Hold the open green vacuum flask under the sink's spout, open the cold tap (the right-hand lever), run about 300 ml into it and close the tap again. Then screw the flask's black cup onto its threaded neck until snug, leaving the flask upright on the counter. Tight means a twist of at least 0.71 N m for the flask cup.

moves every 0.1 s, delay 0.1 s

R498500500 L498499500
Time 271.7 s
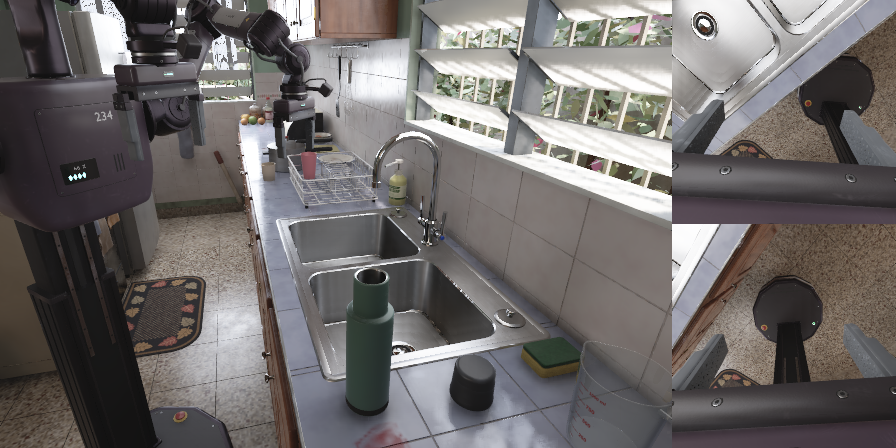C524 R432538411500600500449500414110e367472371 L473560502500600500449500414110e412480547

R498502500 L498501500
R498508499e501509501 L499507499e502508499
R498515499e501517501 L499515499e502516498
R498521499e502522500 L498521499e502521499
R499526500e503523498 L498525500e504523501
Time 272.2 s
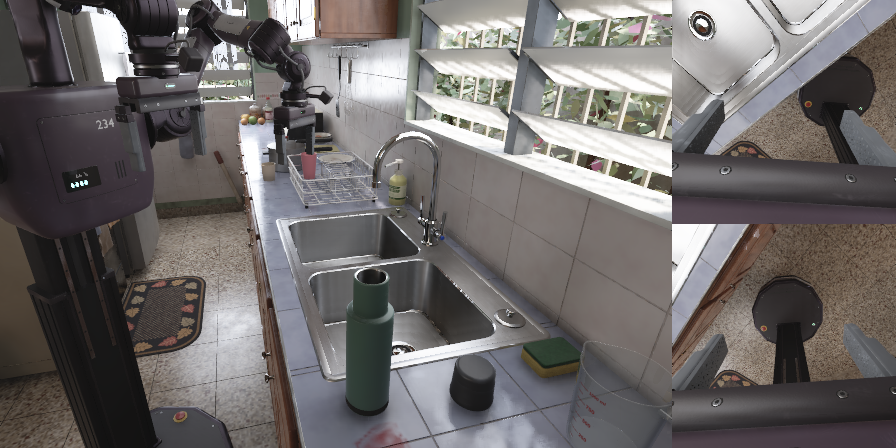C524 R432544411500600500449500414110e367476371 L473566502500600500449500414110e413484547

R498523500e502522499 L498523500e503522500
R498520500e501521500 L498520500e502520499
R498519500e501520501 L498519500e502520499
R498519499e501520501 L498518499e502519499
R498518499e501519501 L499518499e501519498
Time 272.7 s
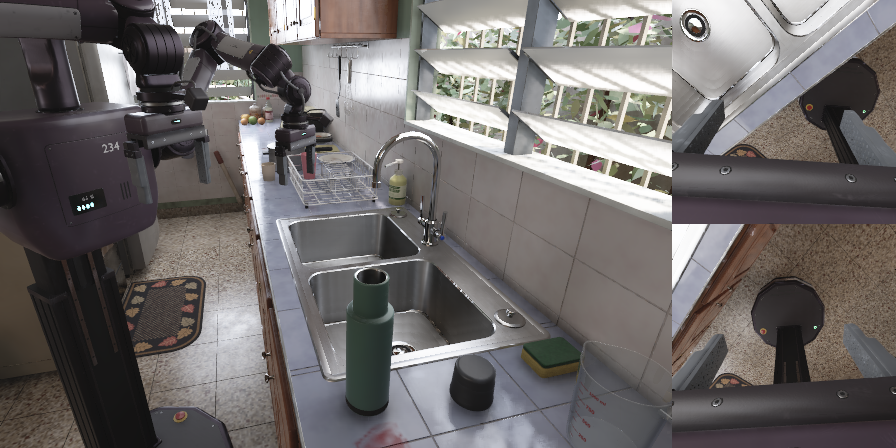C524 R432556411500600500449500414110e368488370 L473579502500600500449500414110e413496548

R498517499e501519502 L499517500e501519498
R499513500e499518504 L498513500e499517497
R499507500e500510504 L498506500e499510497
hold
hold
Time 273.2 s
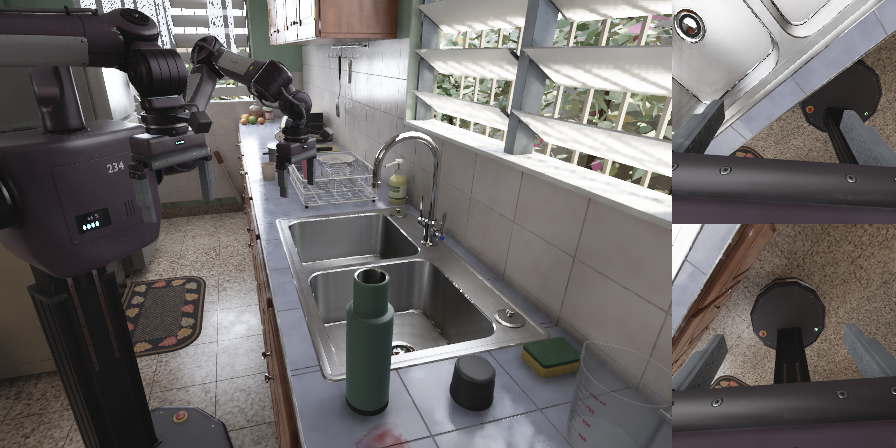C524 R432563411500600500449500414110e367497371 L473585502499600500449500414110e412505547

hold
R498500500
hold
L499499499
L501500499498500499500
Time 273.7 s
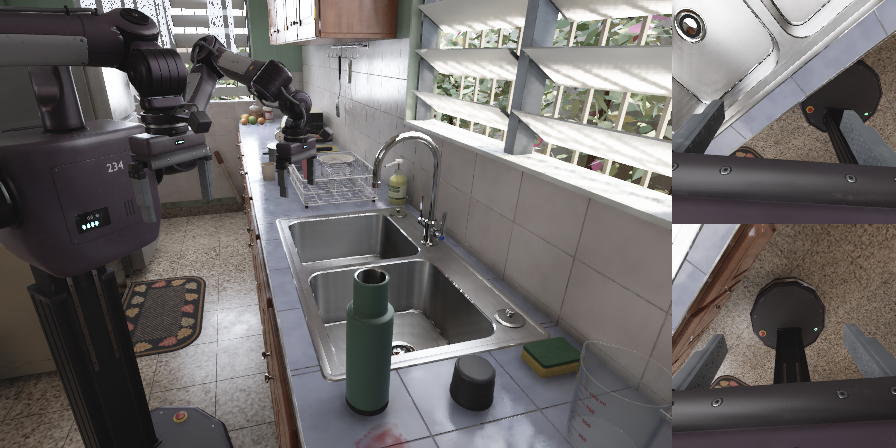C524 R432563411500600500449500414110e367497371 L473585502500600500449500414110e412505547

L505502499496501497500
L509504499494501496500
L512505498491501495500e503520518
L515506495489502493500e504526522
L518508491488502492500e505530522
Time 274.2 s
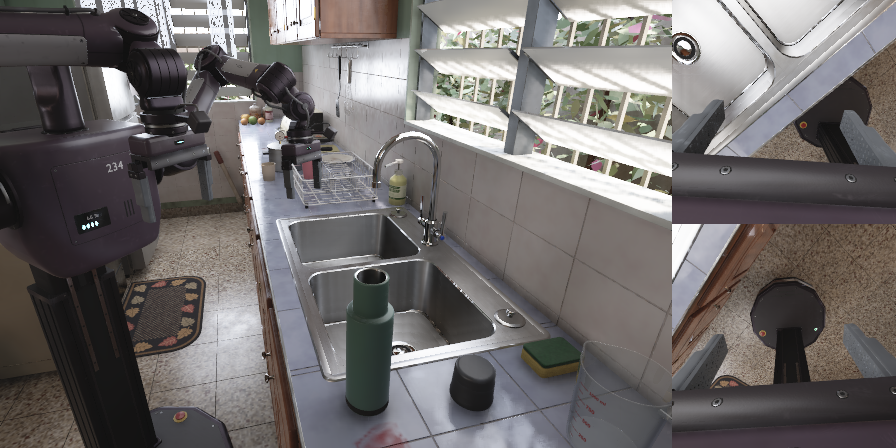C524 R432563411500600500449500414110e367497371 L479588501506599488448493415110e413510553

L521509486487503491500e508535522
L523509480486504490500e512540521
L524509474485504489500e514543518
L524507467485504488500e518546513
L524504458485505488500e523545507
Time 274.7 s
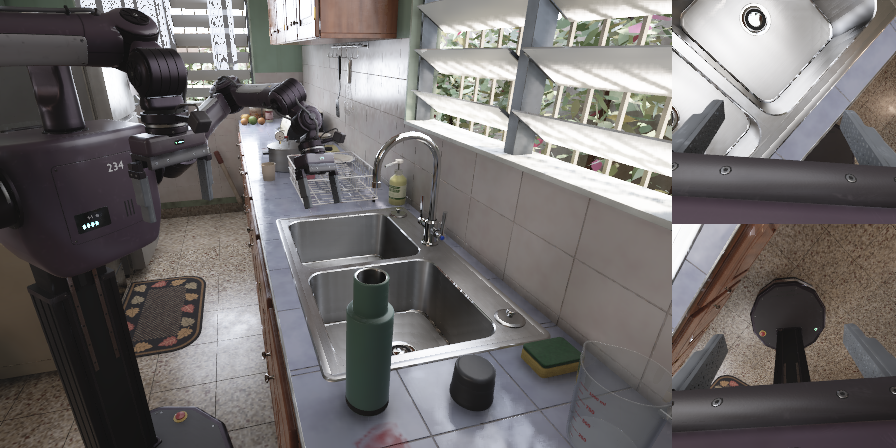C524 R432563411500600500449500414110e367497371 L492593491522590461440481422110e417531565

L522501450485506488500e528545500
L519497444486506487500e530542494
L516491439488507486500e533536488
L511486436489507487500
Re502500502 L506483435490507487500e534525478
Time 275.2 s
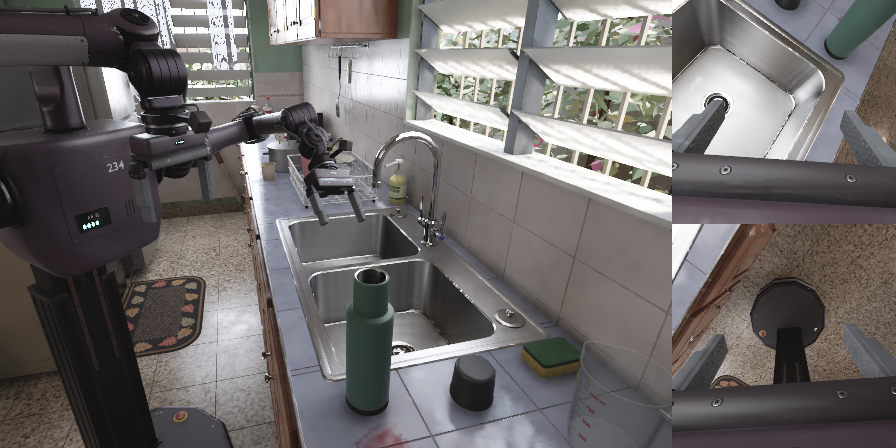C524 R432563411500600500449500414110e367497371 L504592460535569437426479436110e433554564

L501480437491507487500e532518476
L496476440493507487500e531511473
L492478445495506489500e529507471
L490477450495506489500e524503474
L489480457496505490500e520500475
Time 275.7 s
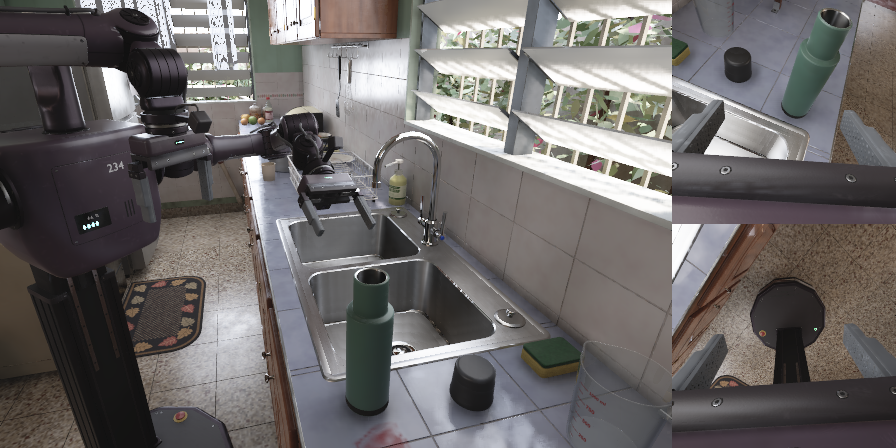C524 R432563411500600500449500414110e367497371 L504581427539551424414490449110e451563550

L489482465497504492500e516497479
L489485473498503493500e512496482
L491490481499502495500
L494495489499501497500
L497496496
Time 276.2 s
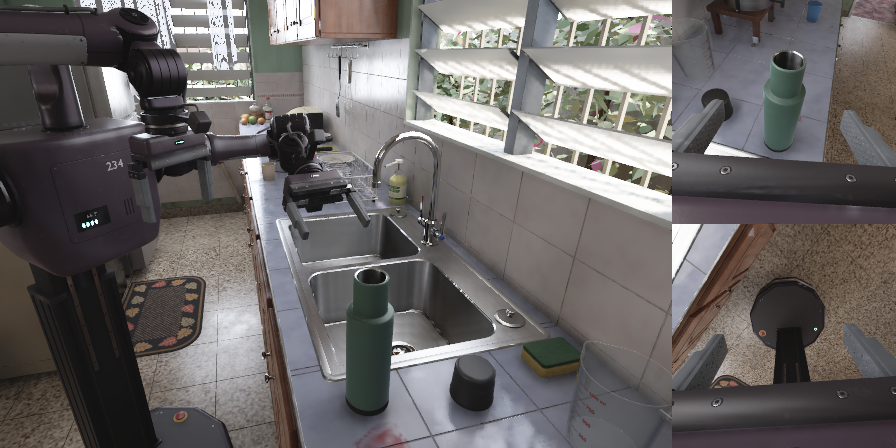C524 R432563411500600500449500414110e368497371 L499573411540543419411499455110e459562539

hold
L498499500
hold
hold
hold
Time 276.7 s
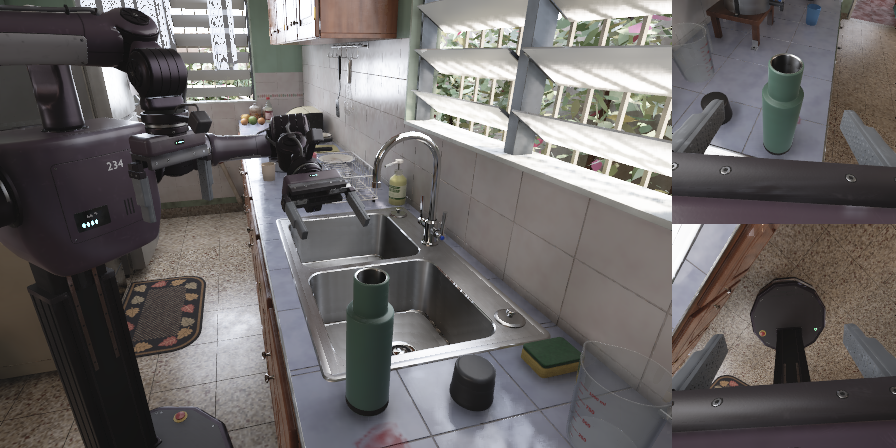C524 R432563411500600500449500414110e367497371 L499573410541542419411500455110e459562538

hold
L497499499
hold
hold
hold
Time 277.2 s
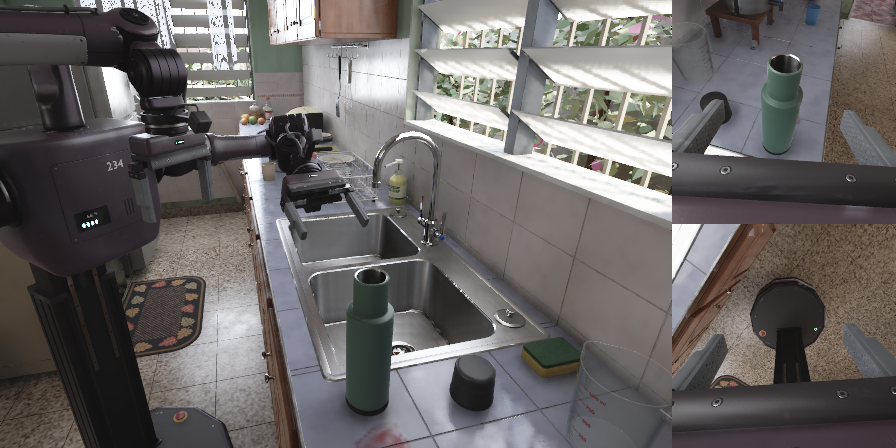C524 R432563411500600500449500414110e367497371 L499573410541542419411500455110e459562538

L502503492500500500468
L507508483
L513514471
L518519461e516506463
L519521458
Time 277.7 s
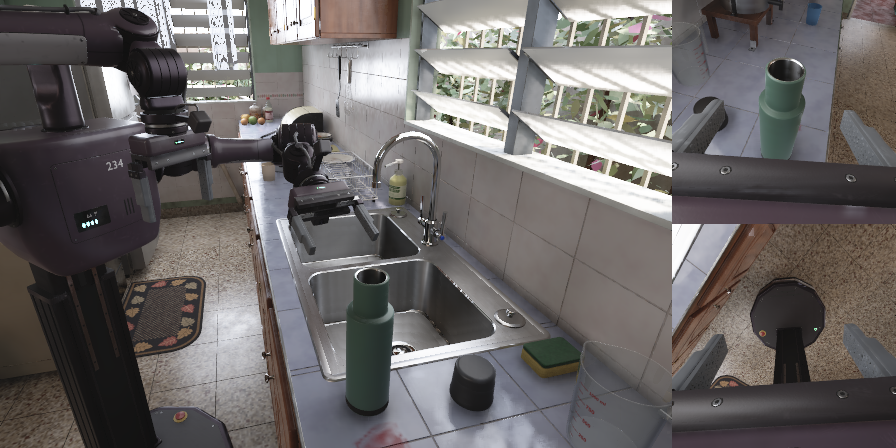C524 R432563411500600500449500414110e367497371 L503578401540542419411499455103e463565531

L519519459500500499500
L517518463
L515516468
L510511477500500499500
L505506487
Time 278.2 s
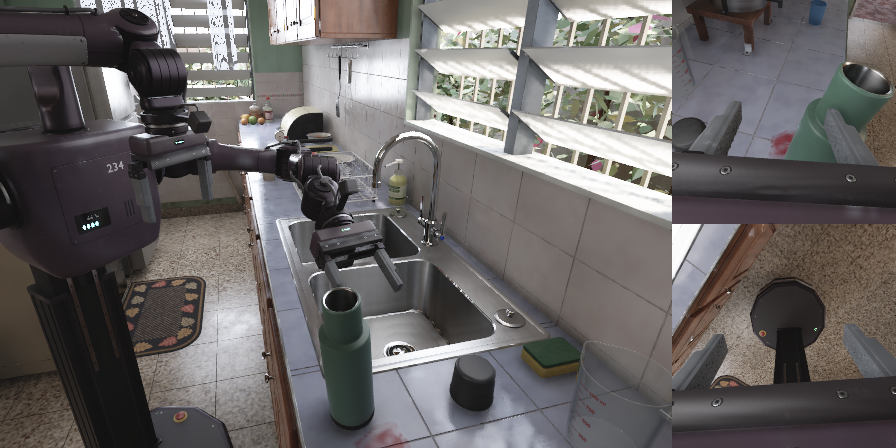C524 R432563411500600500449500414110e367497371 L514588380540542419410500455078e469569511

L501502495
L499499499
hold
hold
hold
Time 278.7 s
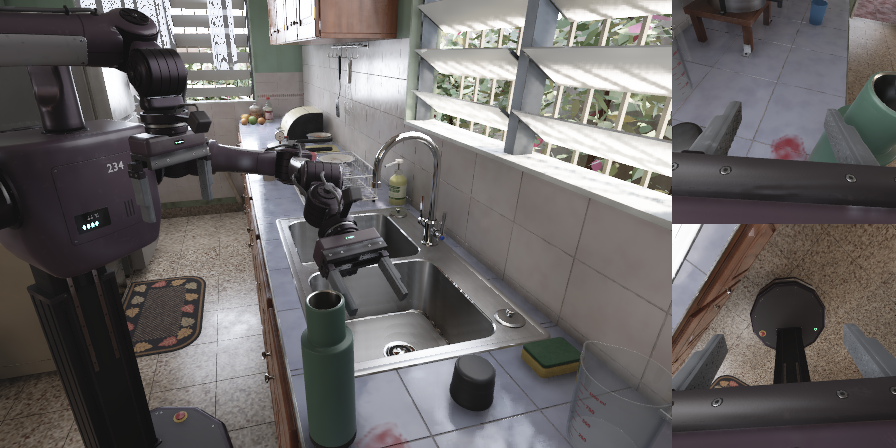C524 R432563411500600500449500414110e367497371 L515590378541542419410500456078e469570508

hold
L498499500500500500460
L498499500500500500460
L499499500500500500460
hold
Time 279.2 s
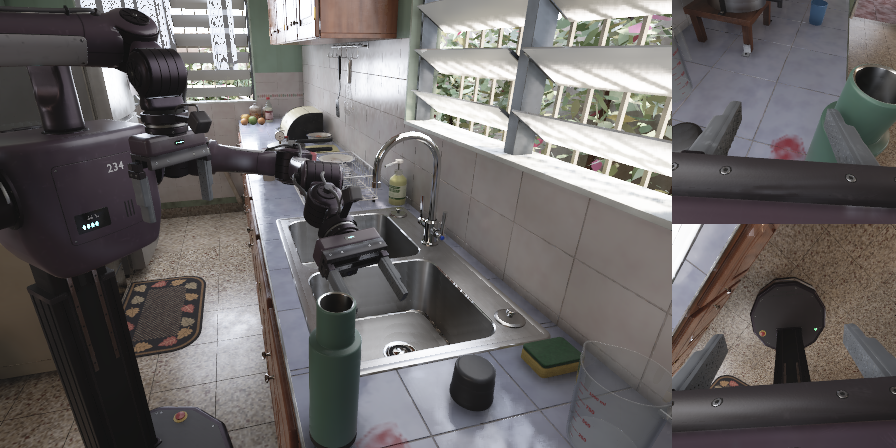C524 R432563411500600500449500414110e367497371 L515589378540542419410500455078e469570508

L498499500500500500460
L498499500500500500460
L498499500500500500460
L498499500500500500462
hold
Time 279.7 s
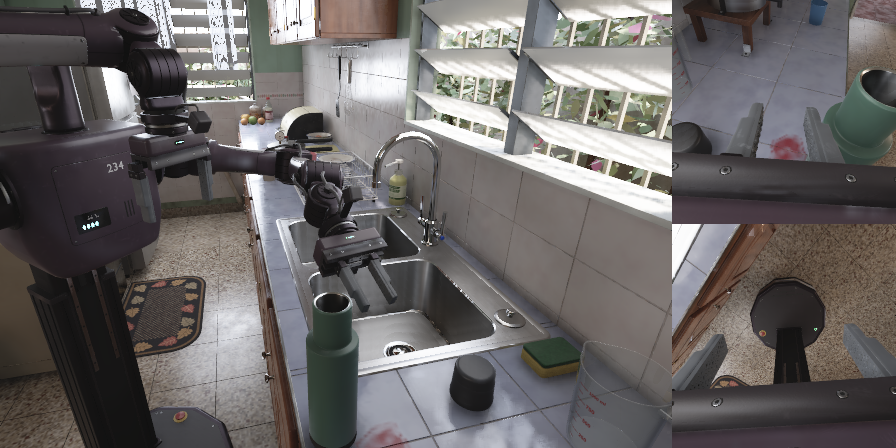C524 R432563411500600500449500414110e367497371 L515589378540542419410500456037e469570508

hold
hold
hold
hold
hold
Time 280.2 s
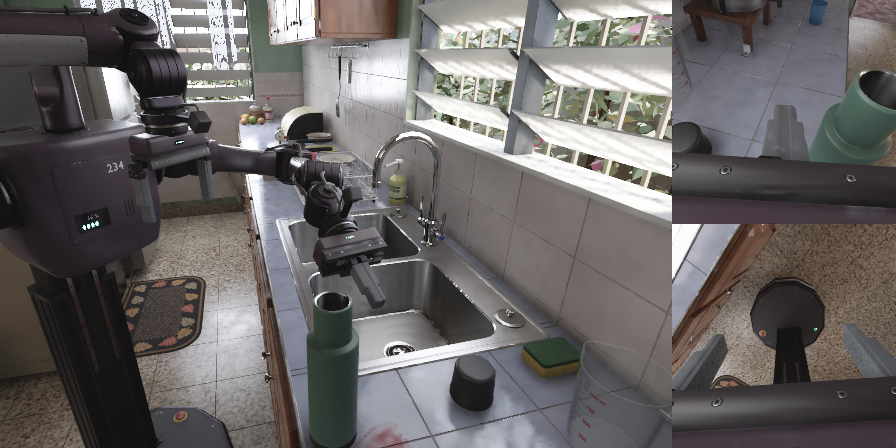C524 R432563411500600500449500414110e367497371 L515590378540542419410500456000e469570508

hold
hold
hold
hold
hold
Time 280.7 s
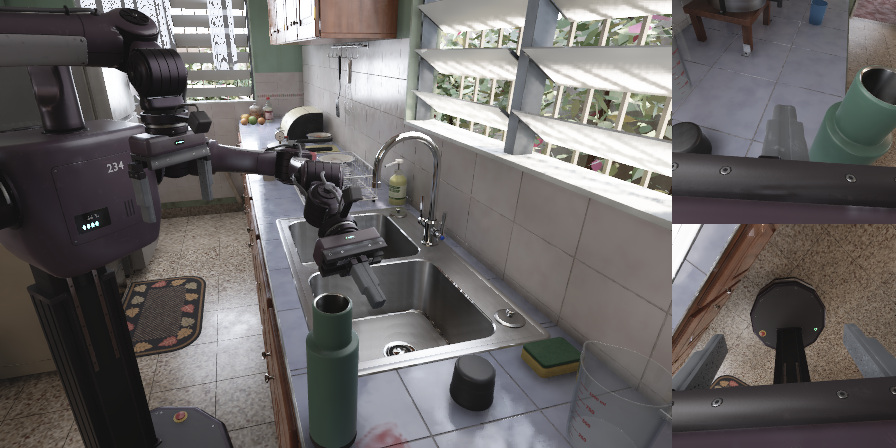C524 R432563411500600500449500414110e367497371 L515589378540542419410500456000e469570508

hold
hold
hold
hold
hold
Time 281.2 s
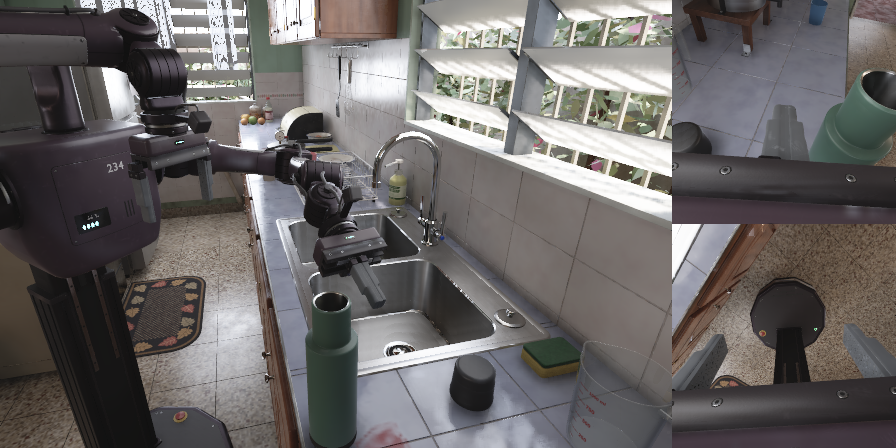C524 R432563411500600500449500414110e367497371 L515589378540542419410500456000e469570508

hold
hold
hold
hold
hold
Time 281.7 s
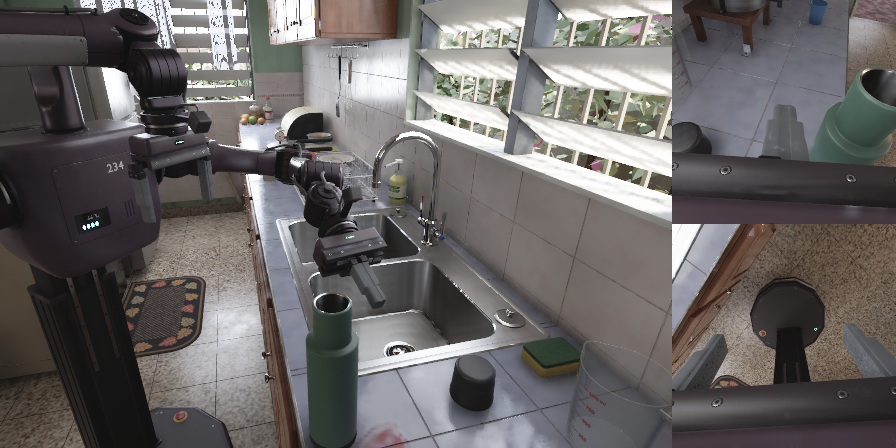C524 R432563411500600500449500414110e367497371 L515589378540542419410500456000e469570508

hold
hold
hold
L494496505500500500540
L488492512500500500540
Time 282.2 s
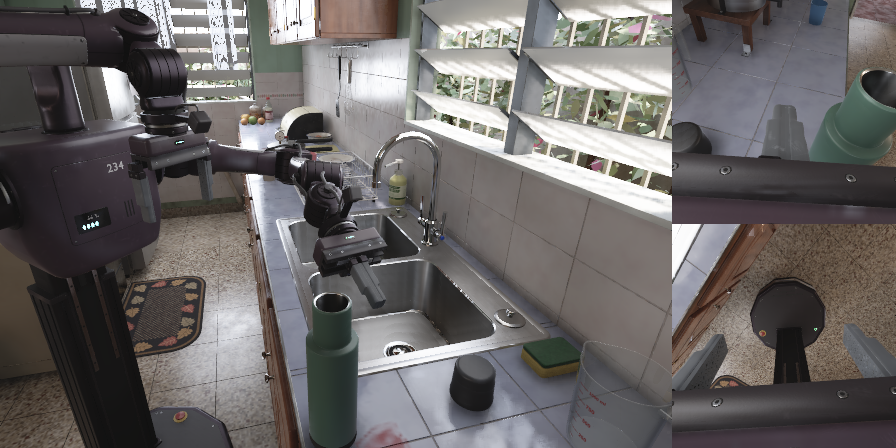C524 R432563411500600500449500414110e367497371 L515589378540542419410500456000e469570508

L478488516500501499540
L468484515500503500540e498492518
L462484503500506500540
L461486489501507500540
L468490483501506500540
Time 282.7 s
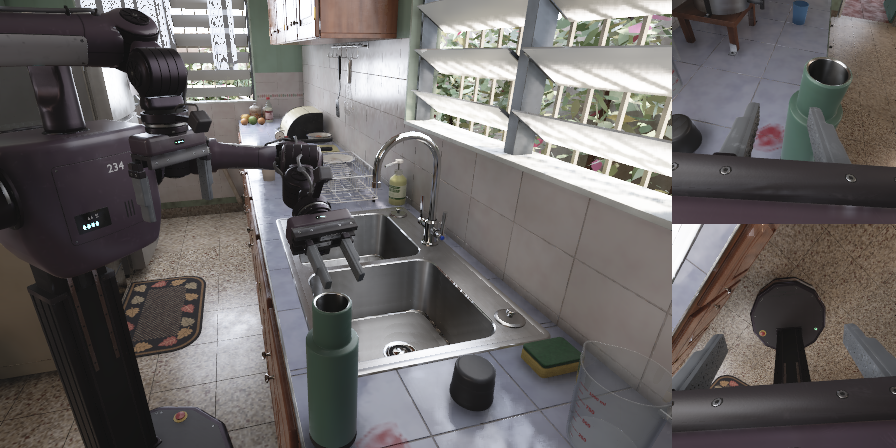C524 R432563411500600500449500414110e367497372 L500583383535542417408500461052e468567516

L479494486500505500531
L489498493
hold
hold
hold
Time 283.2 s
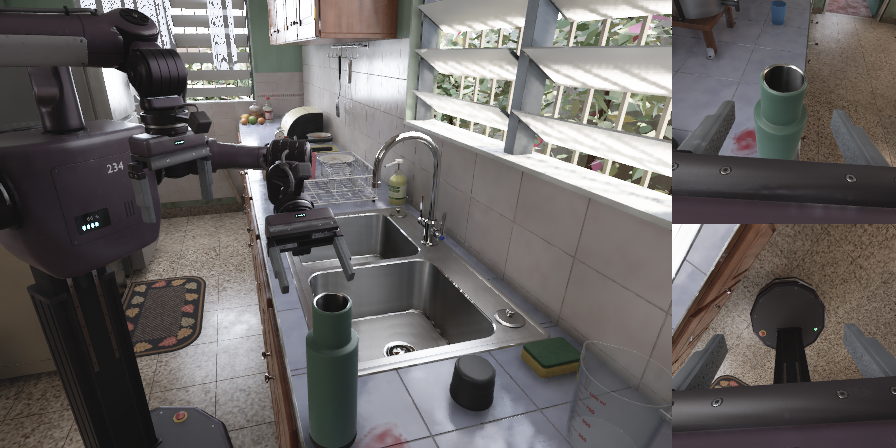C524 R432563411500600500449500414110e367497372 L492580378531542415406500466090e469566512

L503505489500500500488
L508511477
L511517466
L513518462
L509514470
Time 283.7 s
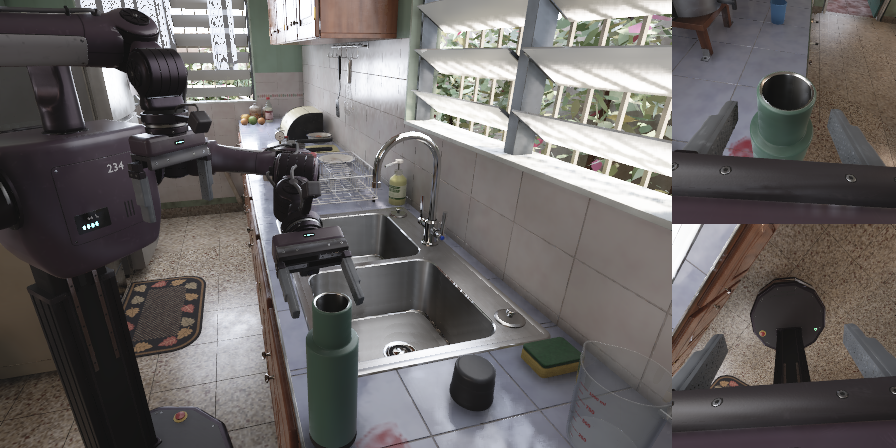C524 R432563411500600500449500414110e367497372 L497586367530543415406500467079e470569503

L505508482e499501481
L501502493e500497492
Le500499497
hold
hold
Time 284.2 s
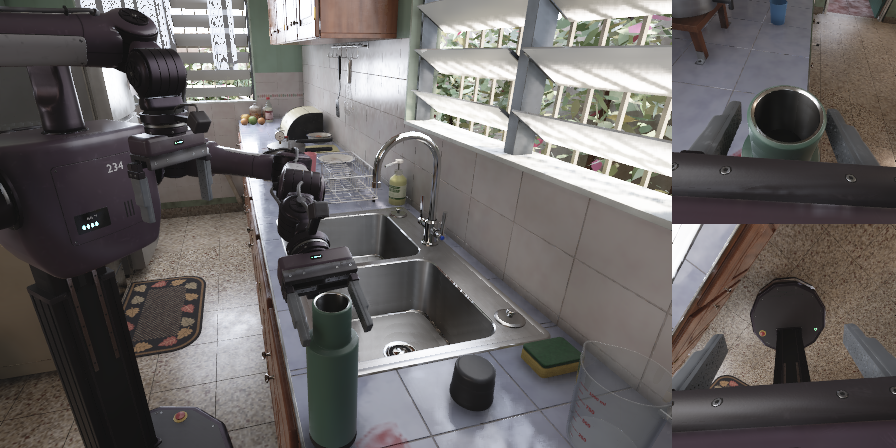C524 R432563411500600500449500414110e367497371 L499590360531542415406500466078e470569495

R499500499 L499500500500501500460
L499499500500501500460
L499499500500500500460
hold
hold
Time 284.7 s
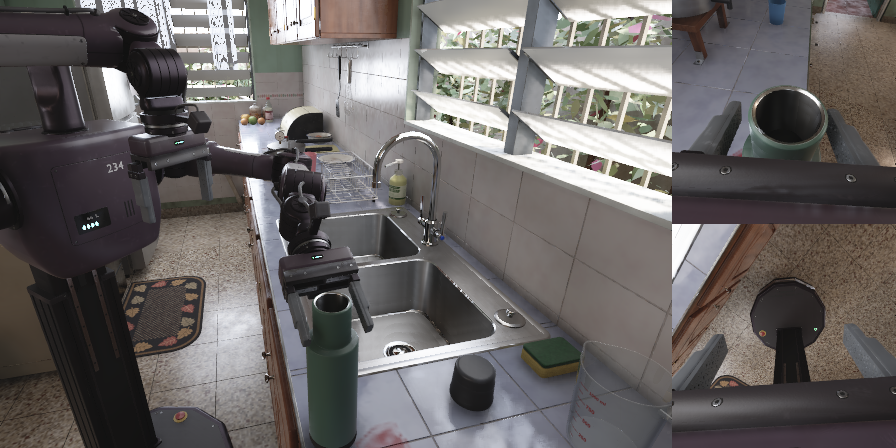C524 R432563411500600500449500414110e367497371 L499590360530542414406500467076e470569495

L499499501500500500460
L499499501500500500460
L499499500500500500490
L499499500500500500490
L499499500500500499490
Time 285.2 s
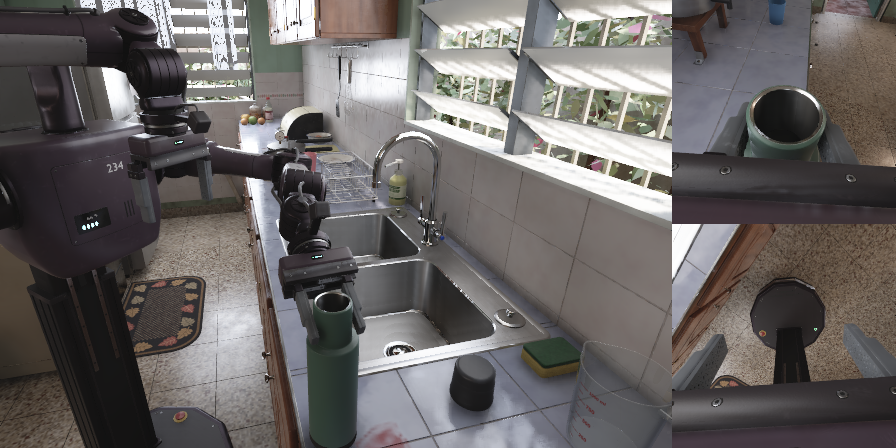C524 R432563411500600500449500414110e367497371 L499590360530542414406500467055e470569495

hold
hold
hold
hold
hold
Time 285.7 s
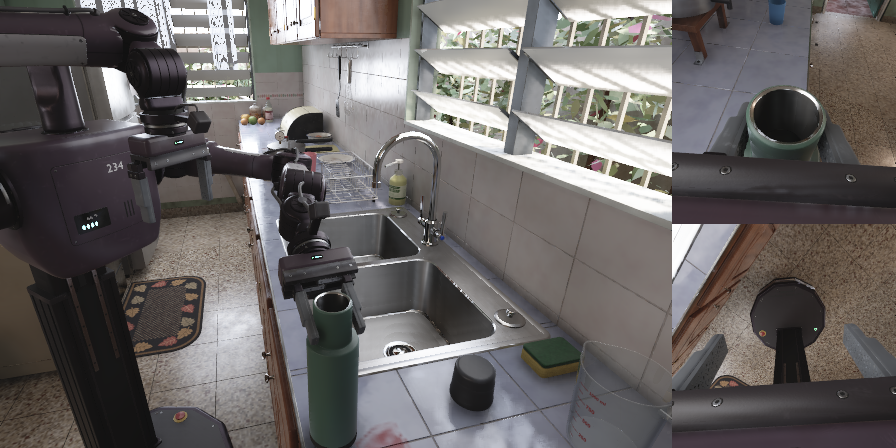C524 R432563411500600500449500414110e367497371 L499590360530542415406500467055e470569495

L499499501
hold
hold
L499492501500499500500
L500485503
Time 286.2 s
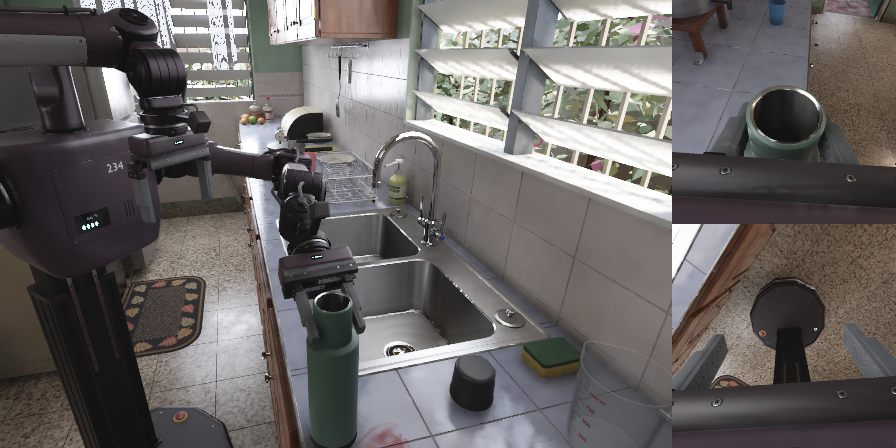C524 R432563411500600500449500414110e367497371 L499590360530542415406500467055e470569495

L500478509500498500500
L502478519500496500500
L506482532499494499500
L510489544499492499500e499497535
L512496551500490500500e497498540
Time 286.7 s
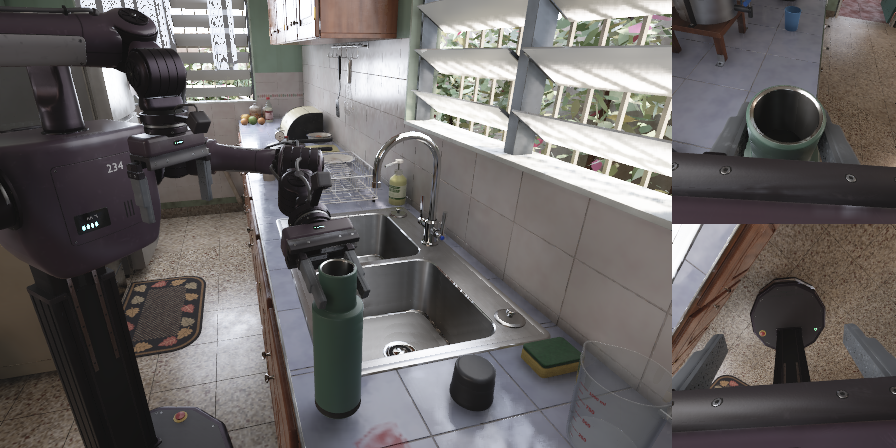C524 R432563410500600500449500414110e367497371 L502581371537542417409500459055e470567501

L513498552500490500500e494499539
L513499552500490500500e491499538
L513499553500489500500e489499539
L512499552500489500500e487499537
L511499551500490500500e485498536
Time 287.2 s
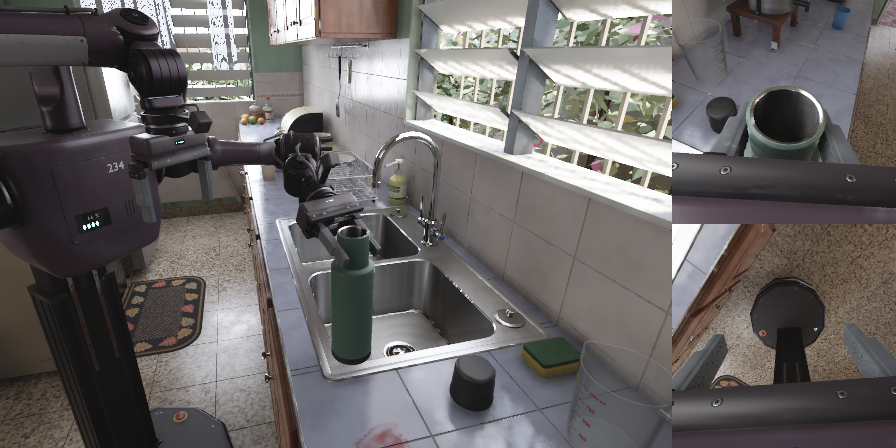C524 R432563411500600500449500414110e367497371 L510580401553542426419500442055e466565524

L512499552500490500500e482495535
L512500553500490500500
L512499553500489499500
L512499553500489499500
L512499553500490500500
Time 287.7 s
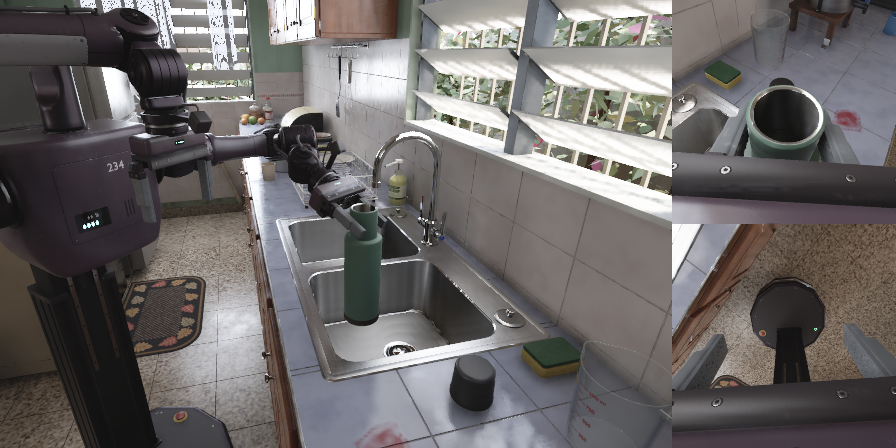C524 R432563411500600500449500414110e367497371 L517581431567542438432500427055e454563545

L512498553500490500500
L511498552500490500500
L508499551500490500500
L504498552500490500500
L498498553500490500500
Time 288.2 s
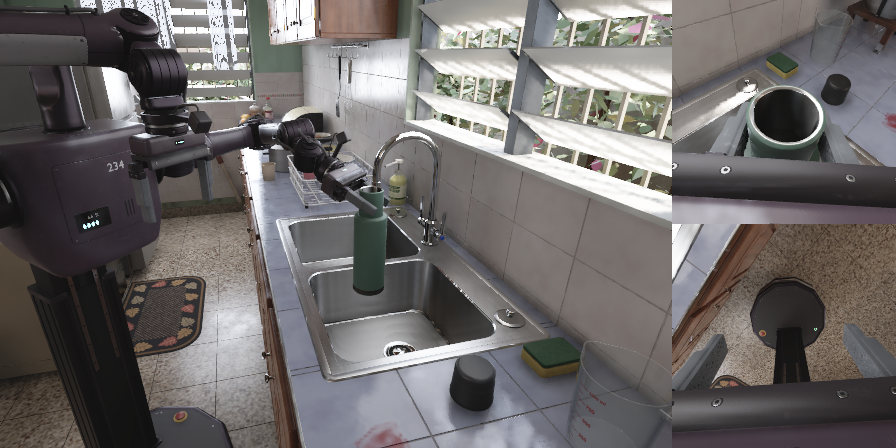C524 R432563411500600500449500414110e367497371 L524581461577542452447500415055e438559561

L492498553501490499500e461492520
L488498553500491499500e458493518
L487498552500492500500
L487499551500492500500
L487499551500491500500
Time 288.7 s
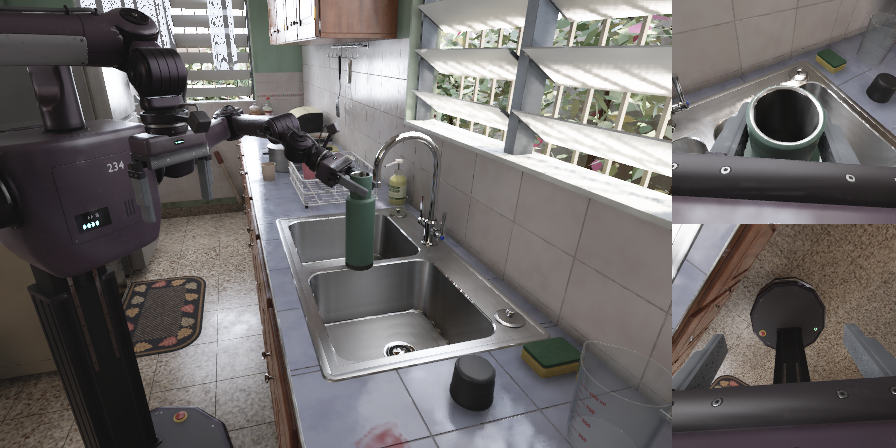C524 R432563411500600500449500414110e367497371 L519581490584542466463500407055e414553571

L487498553501491500500
L486499553501492500500
L487501550500491500500
L490510541500491500500
L494521531500491500500e485504499
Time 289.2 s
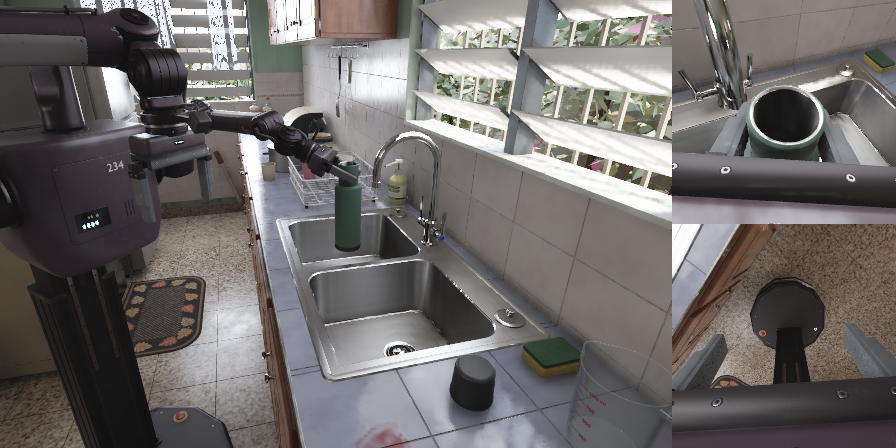C524 R432563411500600500449500414110e367497371 L513582519589542481480500402055e388549573

L499533518500491500500
L504542507500491500500
L508547501500491500500
L512547501500490500500
L519543504500490500500
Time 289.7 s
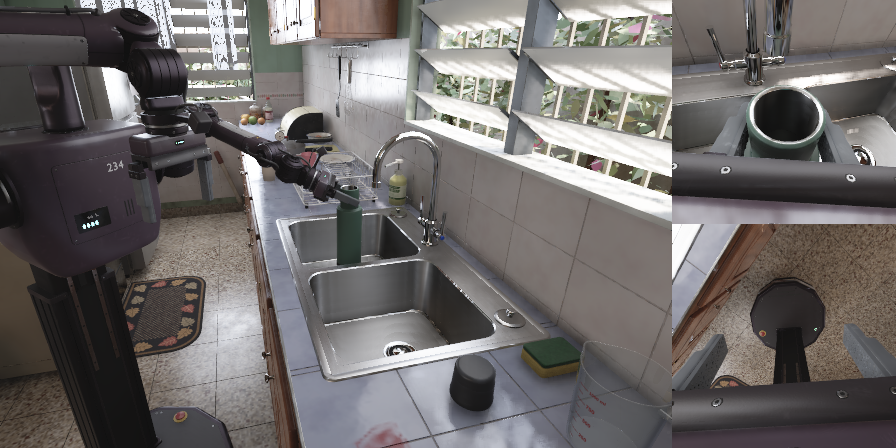C524 R432563411500600500449500414110e367497371 L515604526591542497497500400055e391551573

L527538505500490500500
L531534506500490501500
L530530505500491501500
L521524503500494500500
L511518501500497500500
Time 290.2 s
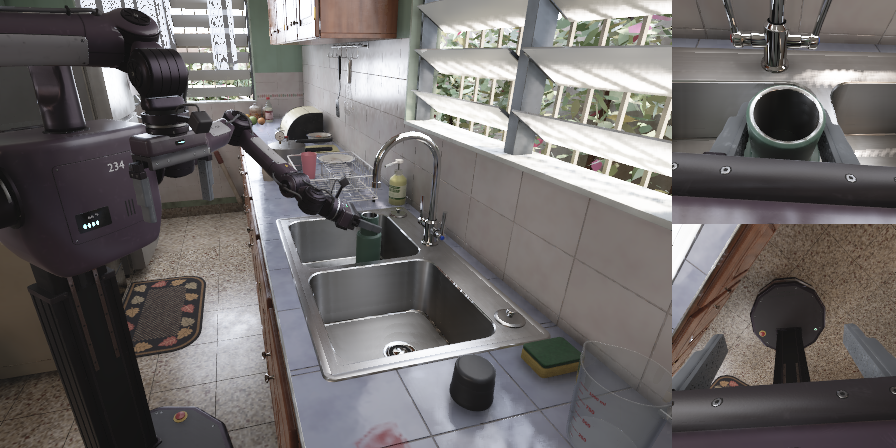C524 R432563411500600500449500414110e367497371 L531625530589542514515501401055e417556571

L503511501
L499506500499499500500
hold
hold
hold
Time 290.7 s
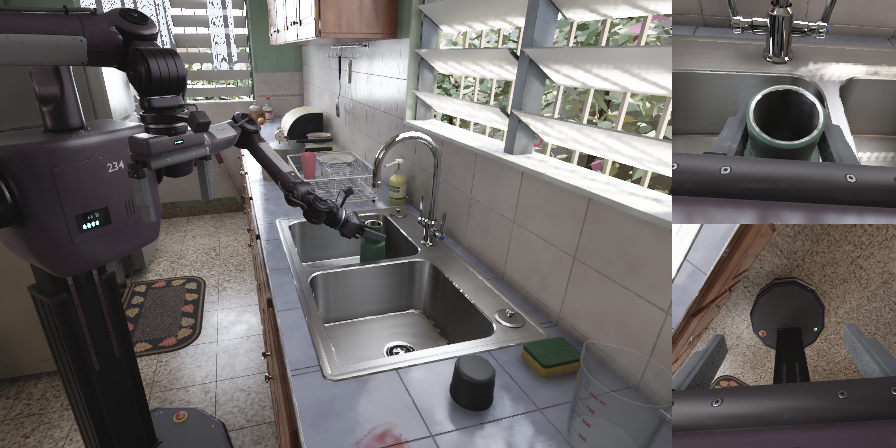C524 R432563411500600500449500414110e367497371 L533631530589543516518500402055e424558568

hold
hold
hold
hold
hold
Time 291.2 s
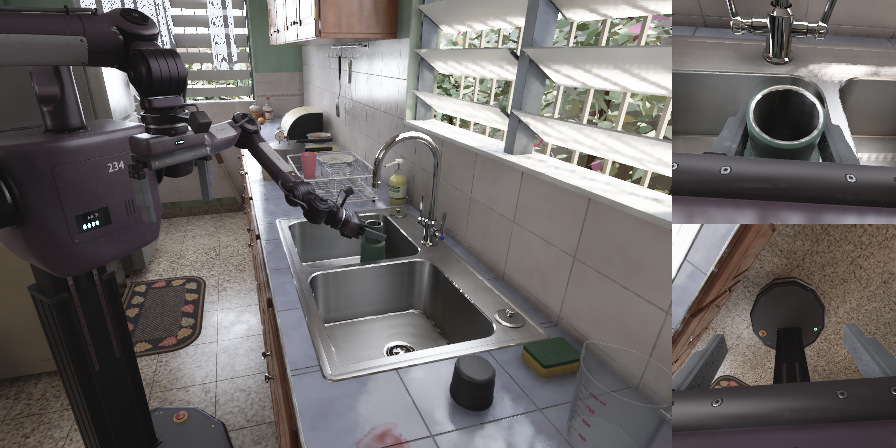C524 R432563411500600500449500414110e367497371 L533631530589543516518500402055e424558568

hold
hold
hold
hold
L498500499
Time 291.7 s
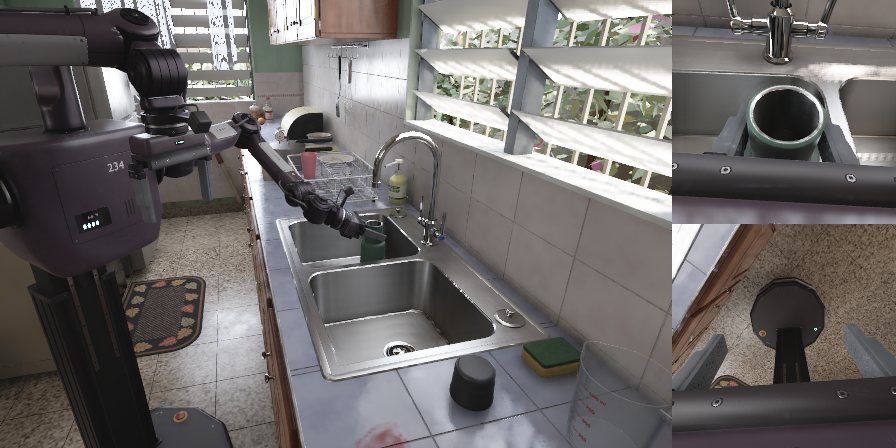C524 R432563411500600500449500414110e367497371 L533631530589543516518500402055e424558568

L498502499501501499500
L498503499
L498503499
hold
hold
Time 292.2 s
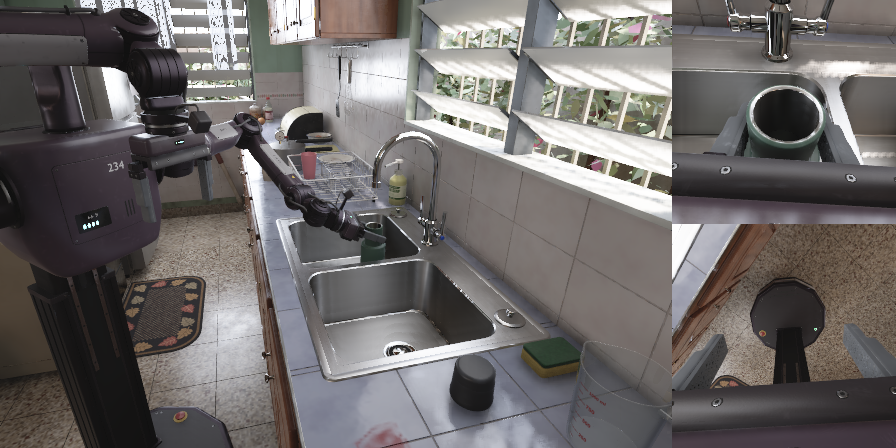C524 R432563411500600500449500414110e367497371 L533632530590542515517501401055e425558568

L498500499500500500525
hold
hold
L499500500
hold
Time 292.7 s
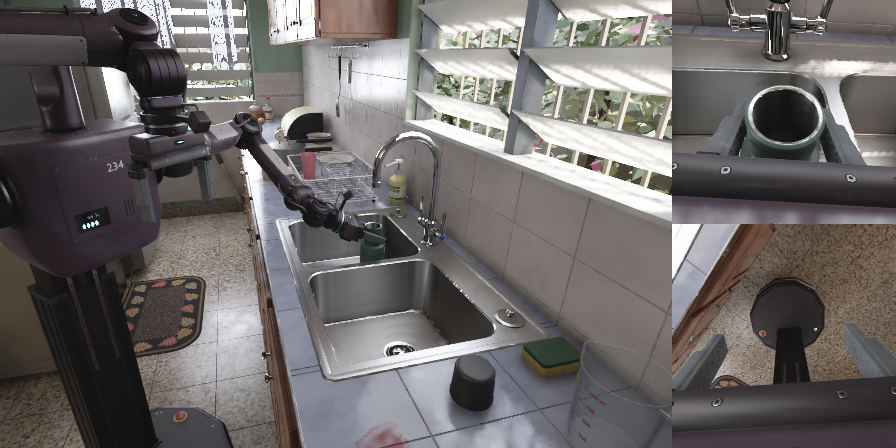C524 R432563411500600500449500414110e367497371 L533633530590542515517501401069e425558568

hold
hold
hold
hold
hold
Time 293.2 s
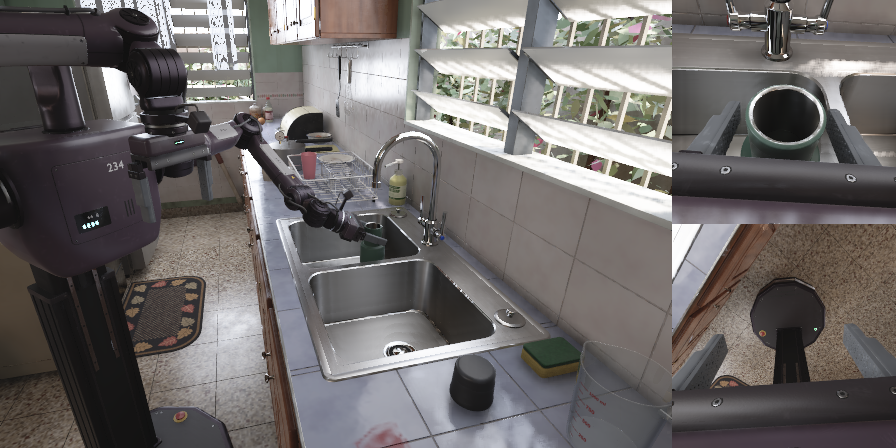C524 R432563411500600500449500414110e367497371 L533633530590542515517501401080e425558568

hold
hold
L496497499
L491495498
L482490496
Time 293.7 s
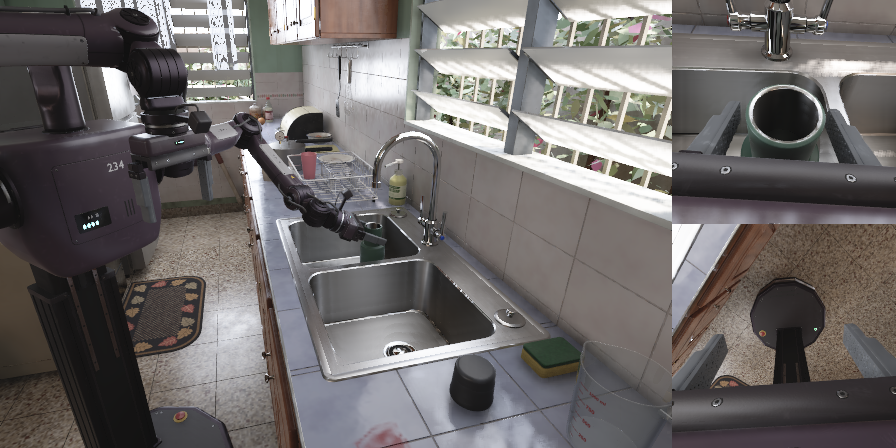C524 R432563411500600500449500414110e367497371 L532632530590542515517501401080e425558568

L472485495499499500500
L470481489499498502500e479497507
L477479482499496503500e487504504
L489481477499495504500
L501487477499495505500
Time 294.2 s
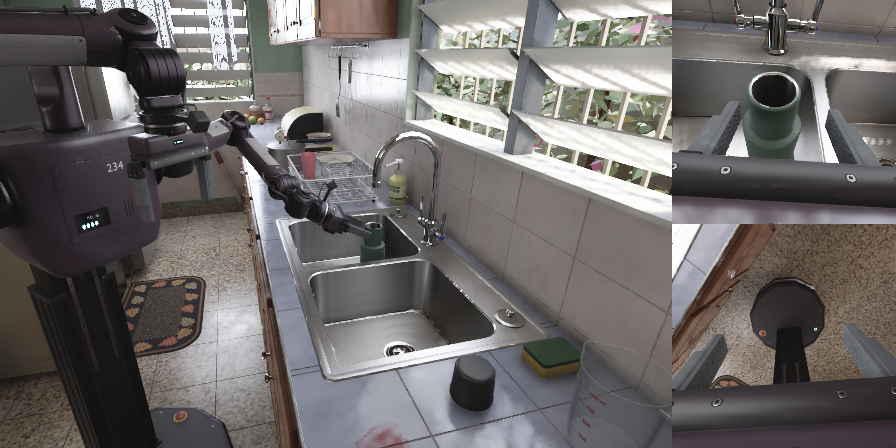C524 R432563411500600500449500414110e367497371 L520623523587545519521499402080e416557571

L508490478499494504500
L510490479499494504500
L513488481498494505500
L517487483498492506500
L522487485498491507500
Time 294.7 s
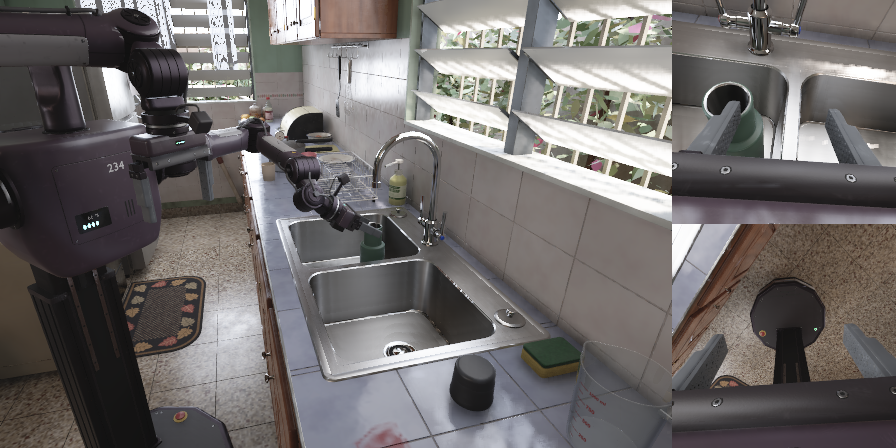C524 R432563411500600500449500414110e367497371 L526617512581553526531499405080e433561564

L530487490498491509500
L538487496497491510500
L542487500496491509500
L543487505495492509500
L543485511495494509500e519487469
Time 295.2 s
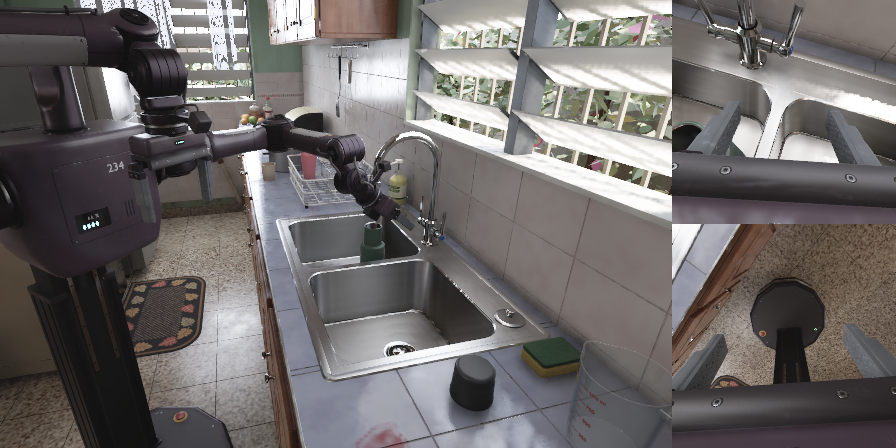C524 R432563411500600500449500414110e367497371 L547610508566567535547500412080e455556545

L541484515495495508500
L537485517496496507500
L530488516497497505500
L520490512498498503500
L511494508499499502500
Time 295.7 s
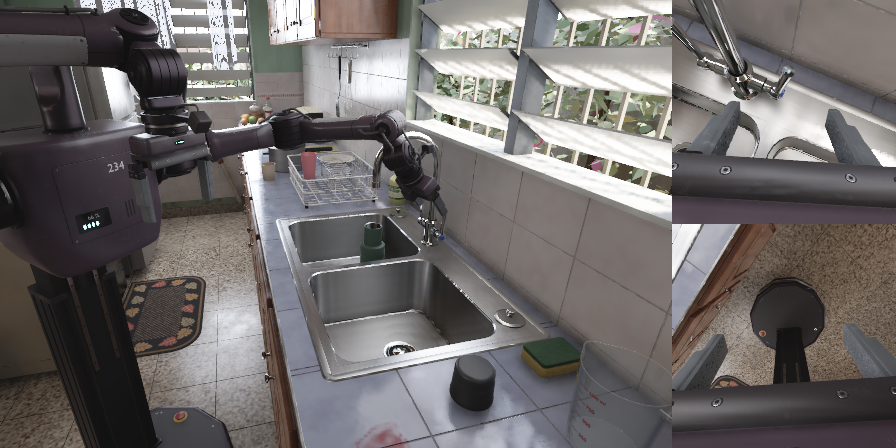C524 R432563411500600500449500414110e367497371 L567603516552578534555500417080e464550527

hold
L499498502
hold
hold
hold
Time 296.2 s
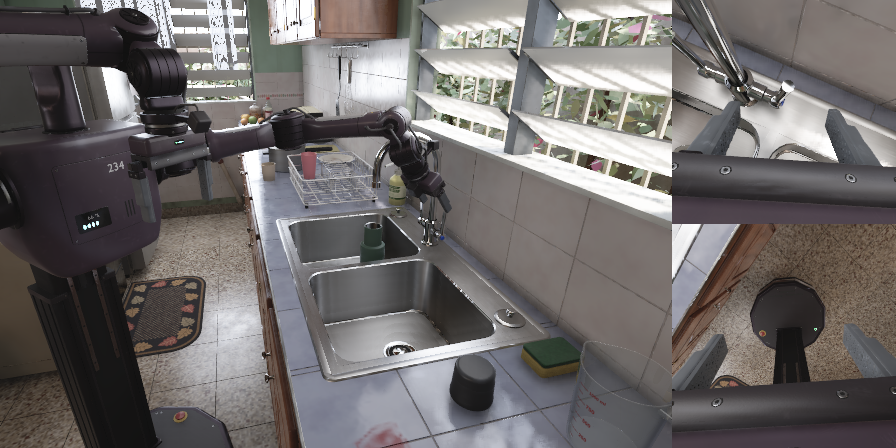C524 R432563411500600500449500414110e367497371 L570602518551579534555500417080e466550523

hold
L498500499
hold
hold
L503505503500500500460
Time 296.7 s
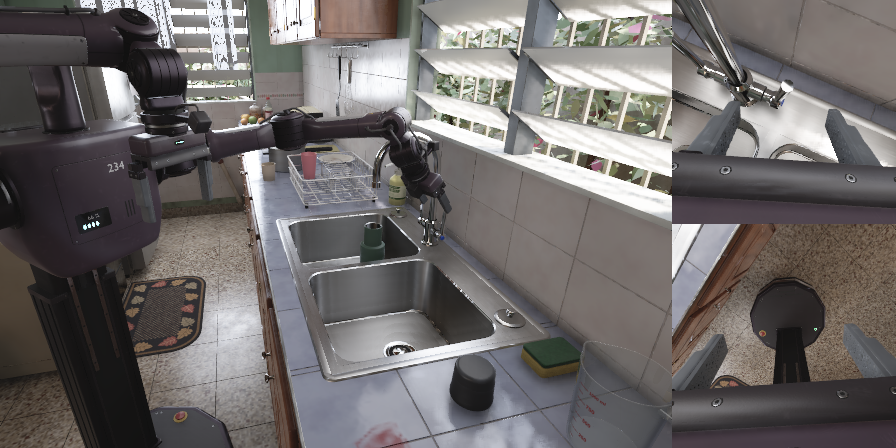C524 R432563411500600500449500414110e367497371 L570603518551579534555500417080e466550523

L509513508500500499460
L515522511500500499460
L519526513
L516522510
L509513507501500499472
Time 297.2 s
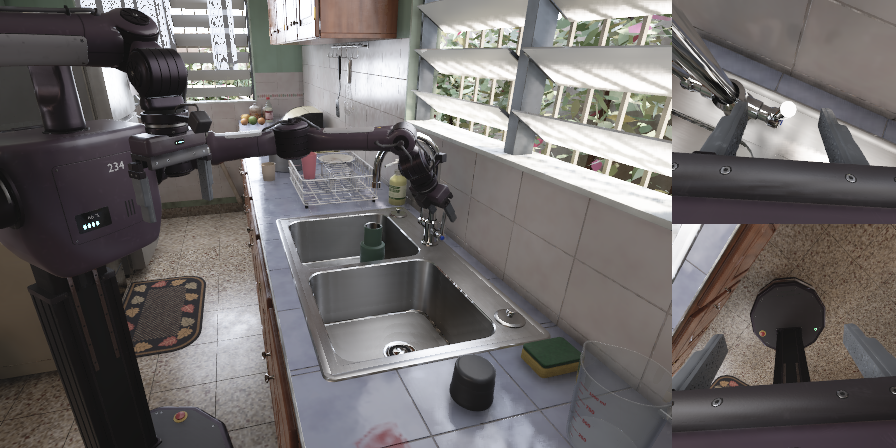C524 R432563411500600500449500414110e367497371 L578614523551579534556500417059e468554516

L502505503
hold
hold
hold
hold
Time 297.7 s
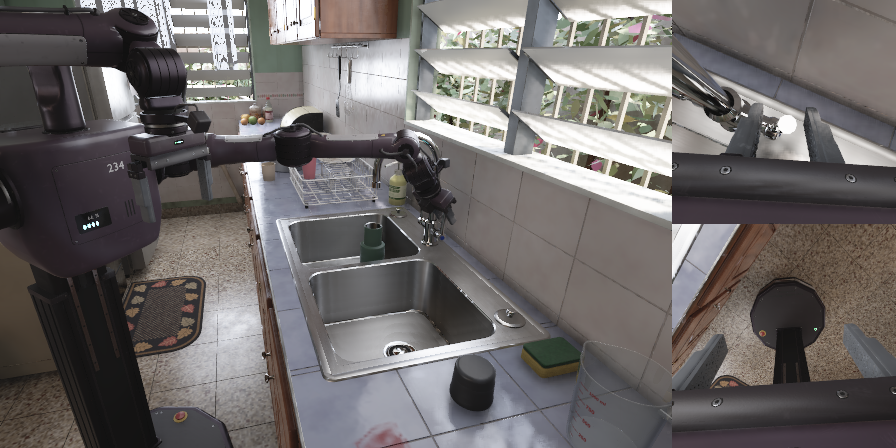C524 R432563411500600500449500414110e367497371 L580616525552578534556500417038e470557508

hold
hold
hold
hold
hold
